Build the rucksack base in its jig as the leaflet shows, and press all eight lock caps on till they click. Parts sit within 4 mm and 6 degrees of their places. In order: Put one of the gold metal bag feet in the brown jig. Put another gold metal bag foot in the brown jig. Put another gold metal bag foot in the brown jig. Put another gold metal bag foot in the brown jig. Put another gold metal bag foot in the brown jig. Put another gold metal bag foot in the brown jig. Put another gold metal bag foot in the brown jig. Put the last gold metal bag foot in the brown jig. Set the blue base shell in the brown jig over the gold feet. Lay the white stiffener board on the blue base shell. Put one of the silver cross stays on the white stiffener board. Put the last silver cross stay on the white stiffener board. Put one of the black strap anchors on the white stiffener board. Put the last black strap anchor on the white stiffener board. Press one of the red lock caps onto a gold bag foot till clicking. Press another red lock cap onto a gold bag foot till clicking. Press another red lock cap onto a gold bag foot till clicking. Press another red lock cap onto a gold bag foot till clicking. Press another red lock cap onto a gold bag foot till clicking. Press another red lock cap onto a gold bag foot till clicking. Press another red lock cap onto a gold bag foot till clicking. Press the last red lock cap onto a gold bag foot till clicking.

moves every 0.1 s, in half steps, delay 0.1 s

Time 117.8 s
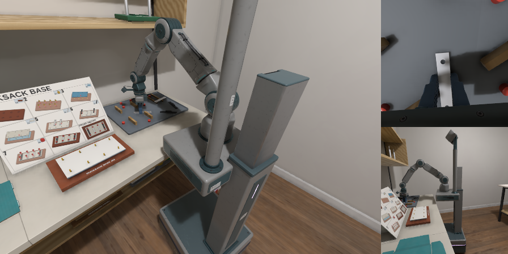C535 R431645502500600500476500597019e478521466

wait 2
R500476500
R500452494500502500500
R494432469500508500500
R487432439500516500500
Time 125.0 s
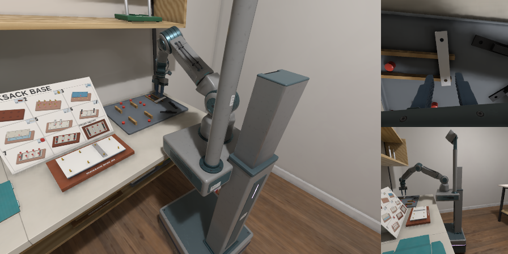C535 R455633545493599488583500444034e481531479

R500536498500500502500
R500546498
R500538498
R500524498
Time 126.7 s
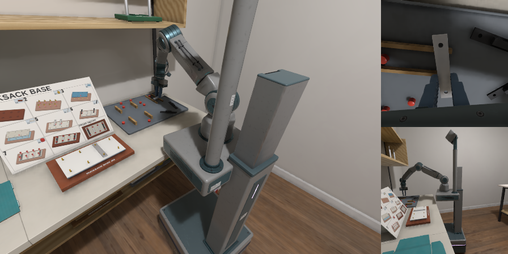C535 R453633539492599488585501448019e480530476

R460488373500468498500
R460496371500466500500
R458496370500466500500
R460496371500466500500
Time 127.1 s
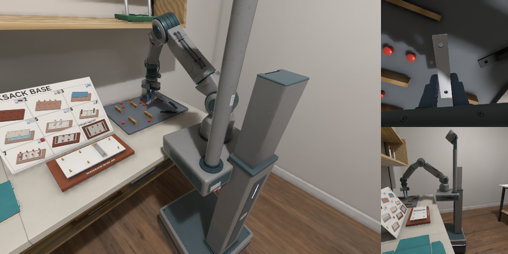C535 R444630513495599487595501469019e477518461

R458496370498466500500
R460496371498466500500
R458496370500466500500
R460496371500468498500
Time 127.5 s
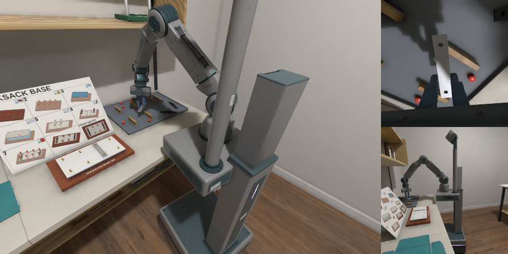C535 R435630486499599486600501493019e475511447

R458494370500468500500
R460496371500466500500
R458496370500466500500e491494431
R460496373498466500500e489500433
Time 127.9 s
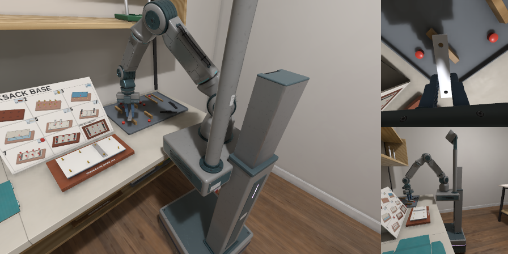C535 R426629460502599487599500517019e474507433

R458496370498468500500e491502437
R460496373500468500500
R458496372500466500500
R458496370500466500500
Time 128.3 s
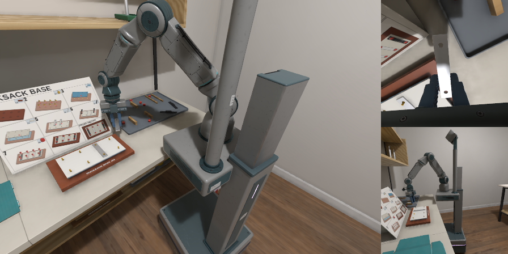C535 R417628433505599488592500540019e472508420

R458496372500466500500
R460496371498468500500
R459496375498468500500
R461498381500468502500
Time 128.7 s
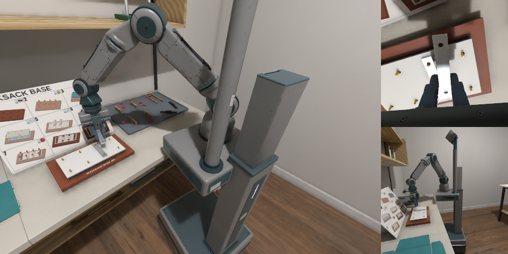C535 R408627407509599489580500560019e470511408

R466504393500472502500
R476514422500480500500
R485522457500488500500
R493518483
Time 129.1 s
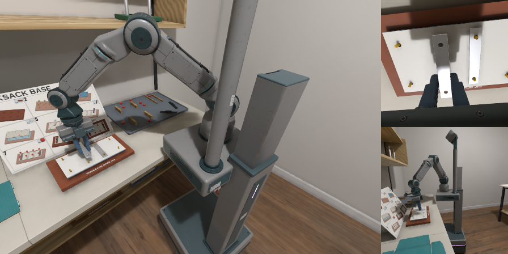C535 R402629387511599491568499574019e466517398

hold
hold
hold
R502510502
R502520502498502500500
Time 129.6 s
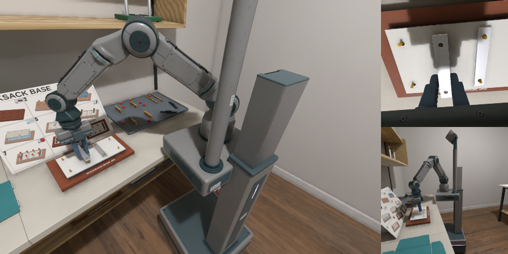C535 R401631386510599491567500574019e465519397

R502524502
R500520502
R502518500
R502516500
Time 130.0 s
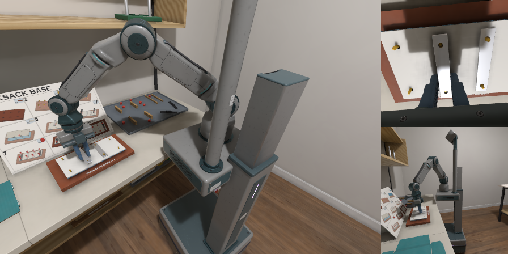C535 R401635386510599490567500574019e463521398

hold
hold
hold
R500502500500500500512
hold
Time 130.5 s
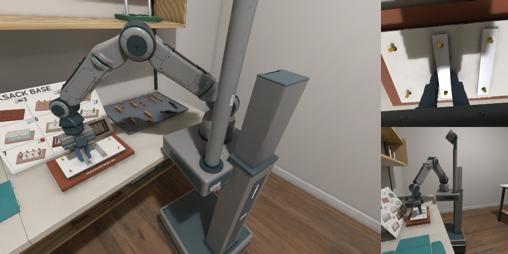C535 R401637386510599490567500574019e463522398

hold
hold
R500488504
R503464508
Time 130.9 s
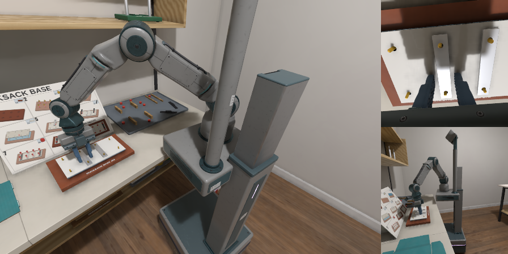C535 R401637386510599490567500574031e462522398

R517456533502502500500
R540470575502504502500
R556490609502506502500e531454542
R563498621502506502500
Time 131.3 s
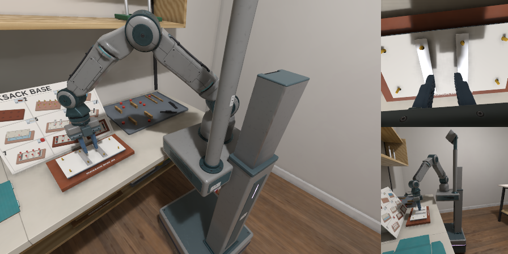C535 R407630396509599491569500573031e467516401

R563500619502506502500
R563500619502504502500
R563500621504504500500
R563500619504506500500
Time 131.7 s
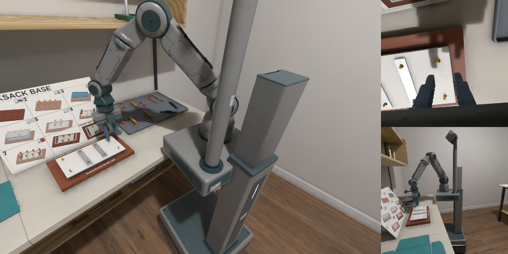C535 R420631421507599492572501570031e473507412

R563500619504506502500
R565500621502506502500
R563500621502506502500
R561500619504506502500
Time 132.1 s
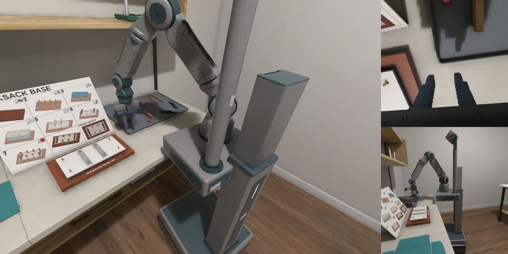C535 R434631446505600493574501567031e478503425

R563500619504506500500
R563502619504506500500
R563502621502506502503
R563500621502506502500e519502560
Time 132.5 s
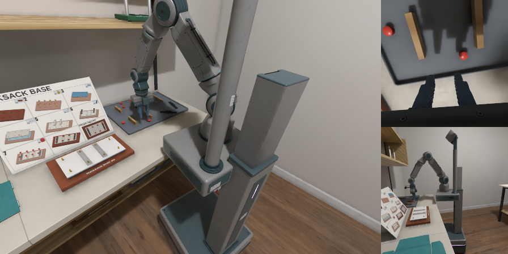C535 R447631470504600495577500564031e483501437

R563500621504506502500
R561500619
R563502619504506500500
R565500621504506502500
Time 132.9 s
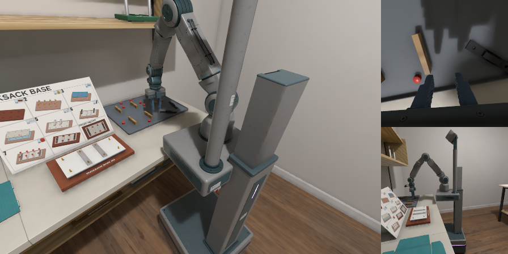C535 R460631495502600497579500561034e488502450

R563500619504506502500
R563500621504506502500
R559504615504506502500
R556506605
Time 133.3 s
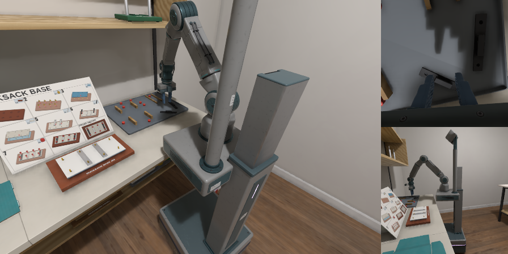C535 R474631520501600499582500557034e494506464

R544514584502504500500
R528524554502504500500
R512526525
R503514508
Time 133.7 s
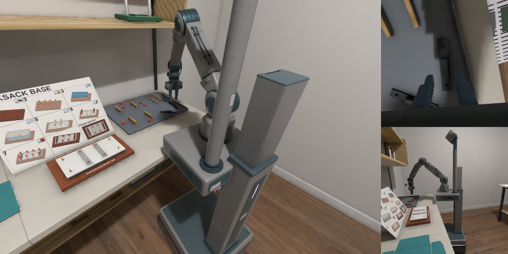C535 R482635535500600500584500555034e498512475

hold
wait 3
R500500498
hold
hold
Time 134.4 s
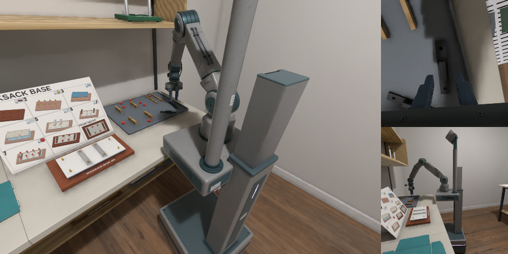C535 R482636535500600500584500555034e497513477

hold
R498512500
R496524502
R496534502
R498534500
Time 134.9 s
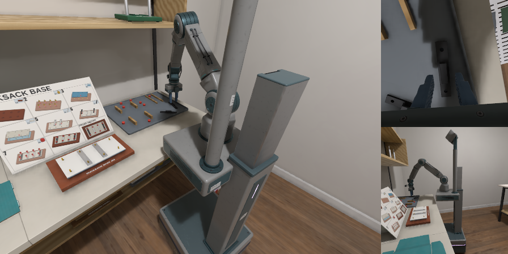C535 R481639535500600500584500555034e497515478

R498530500500500502500
R500524500
R500514502
hold
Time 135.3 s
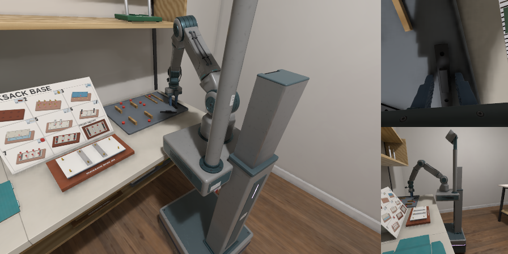C535 R481645535500600500584500555034e496518481

hold
R500500498500500500466
hold
R500500500
